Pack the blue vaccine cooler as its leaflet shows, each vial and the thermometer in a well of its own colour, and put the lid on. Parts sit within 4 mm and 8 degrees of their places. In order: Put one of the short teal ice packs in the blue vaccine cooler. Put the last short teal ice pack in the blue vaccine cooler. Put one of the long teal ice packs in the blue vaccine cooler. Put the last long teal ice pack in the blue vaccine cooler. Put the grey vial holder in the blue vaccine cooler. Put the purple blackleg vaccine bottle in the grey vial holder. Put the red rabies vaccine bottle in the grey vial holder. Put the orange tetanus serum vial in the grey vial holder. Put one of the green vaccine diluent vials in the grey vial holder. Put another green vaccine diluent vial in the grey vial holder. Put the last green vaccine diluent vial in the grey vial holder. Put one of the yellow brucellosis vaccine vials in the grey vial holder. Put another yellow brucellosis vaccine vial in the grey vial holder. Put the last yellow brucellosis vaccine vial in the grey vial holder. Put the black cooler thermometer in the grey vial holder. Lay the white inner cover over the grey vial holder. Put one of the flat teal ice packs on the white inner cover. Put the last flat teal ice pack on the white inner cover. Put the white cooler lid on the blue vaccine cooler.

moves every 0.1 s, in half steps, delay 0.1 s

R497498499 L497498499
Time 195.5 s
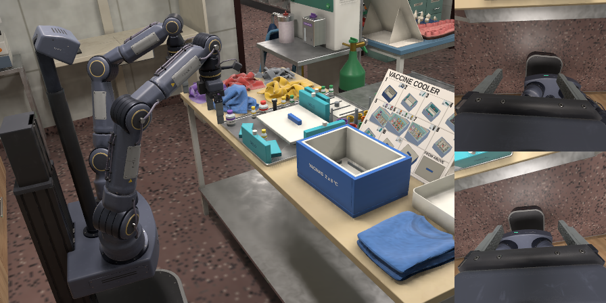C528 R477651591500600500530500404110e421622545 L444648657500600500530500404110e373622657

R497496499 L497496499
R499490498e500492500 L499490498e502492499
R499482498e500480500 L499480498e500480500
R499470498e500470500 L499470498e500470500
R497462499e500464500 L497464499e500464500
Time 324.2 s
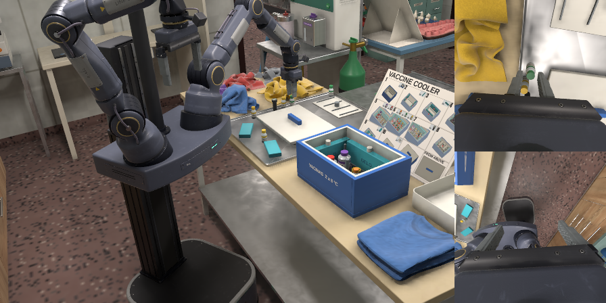C528 R463596534500600500441500419110e389557550 L556707749500600500545500411030e513593712

hold
hold
L497496499500500500471
hold
hold
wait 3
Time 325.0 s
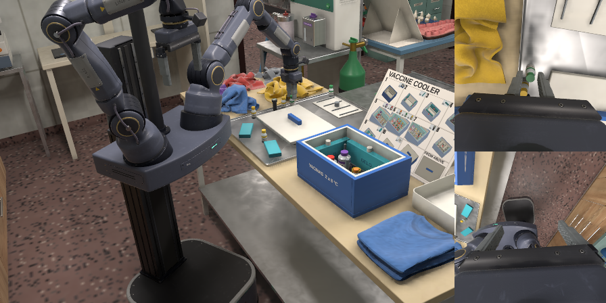C528 R463596534500600500441500419110e389557550 L556707749500600500545500411022e513594712

hold
hold
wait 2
L499474498
L499446498
L500416489
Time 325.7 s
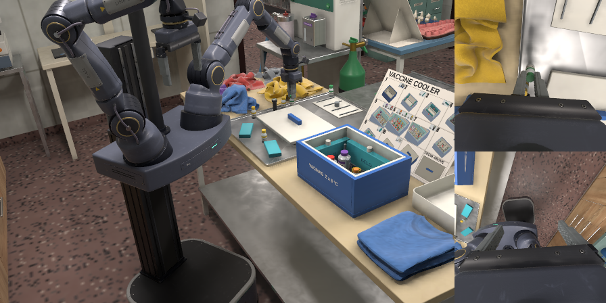C528 R463596534500600500441500419110e389557550 L556704749500600500545500411015e512591711

L501400478
L504402454
L506416431
L509438408
L510458397
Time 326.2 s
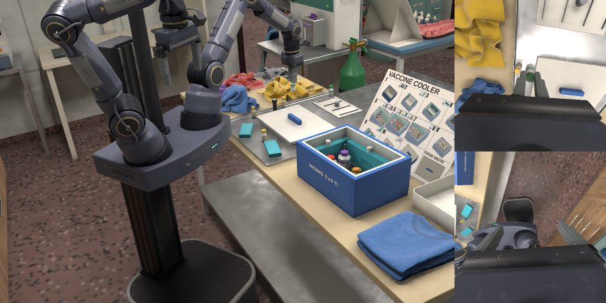C528 R463596534500600500441500419110e389557550 L558680735500600500545500411015e506575699

L511474389
L511484389
L512488385
L512488387
L511490388
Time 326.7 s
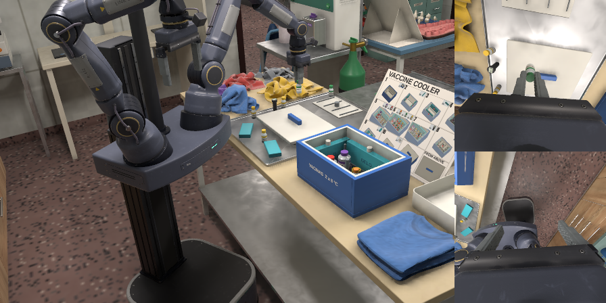C528 R463596534500600500441500419110e389557550 L561676709500600500545500411015e503567688

L512488385
L512488385
L512488387
L511490388e512500488
L511490389
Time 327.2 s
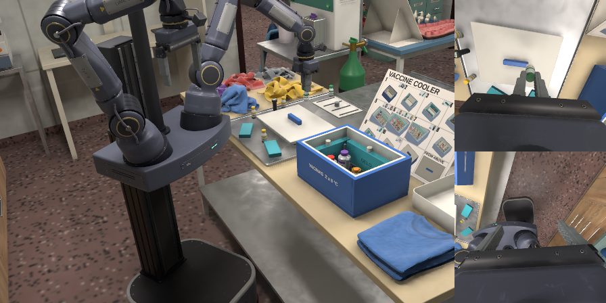C528 R463596534500600500441500419110e389557550 L564673679500600500545500411015e504565683

L512488387
L511488389
L511488388
L511490389
L512490387
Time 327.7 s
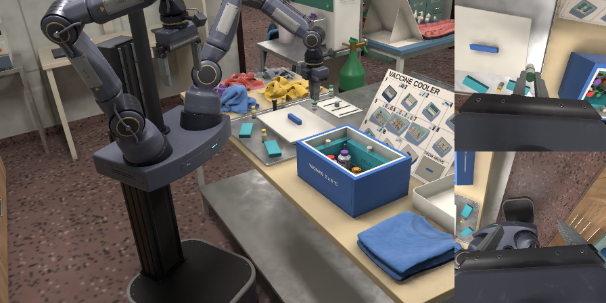C528 R463596534500600500441500419110e389557550 L567671650500600500545500411015e511567677

L511490389
L511488389
L511488388
L512488385e544526452
L511488389
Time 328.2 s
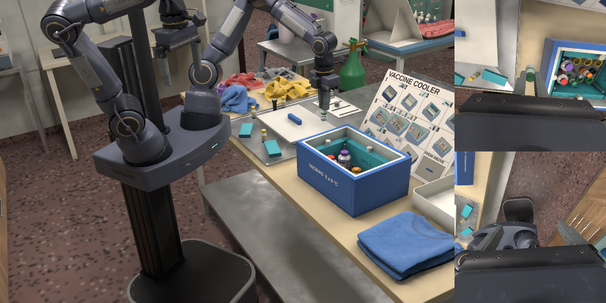C528 R463596534500600500441500419110e389557550 L571668620500600500545500411015e522572665

L511490389
L511490389
L511490389
L512492387
L512506391
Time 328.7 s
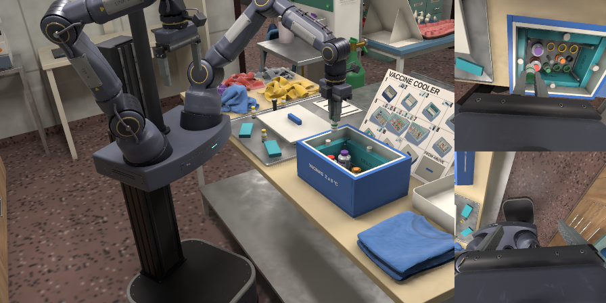C528 R463596534500600500441500419110e389557550 L574666591500600500545500411015e530580646

L512522396
L509548408
L506572427
L504592456e524564456
L503602481
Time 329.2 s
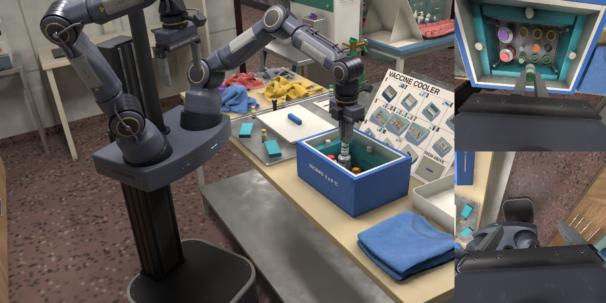C528 R463596534500600500441500419110e389557550 L577680566500600500545500411015e536595627

L501588497
L499566503
L499534503
hold
hold
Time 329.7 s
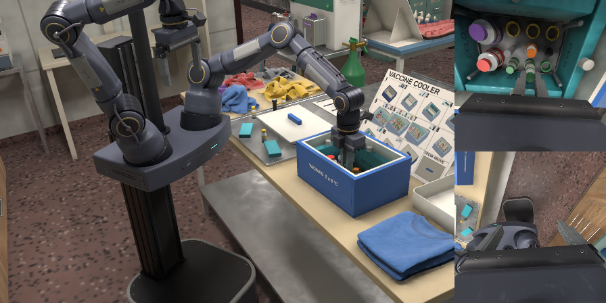C528 R463596534500600500441500419110e389557550 L577695565500600500545500411015e539602625

hold
hold
hold
L497498503
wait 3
L498504501
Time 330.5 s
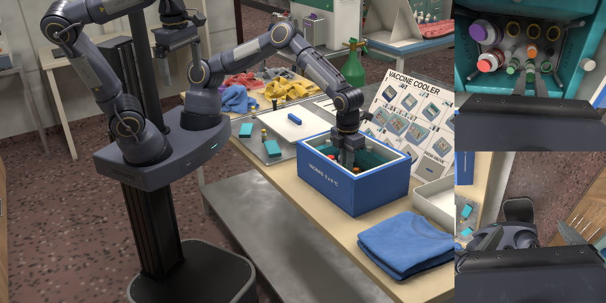C528 R463596534500600500441500419110e389557550 L577695566500600500545500411015e539602625

L498510501
L498512501
L499512503
L499514503
L497518503
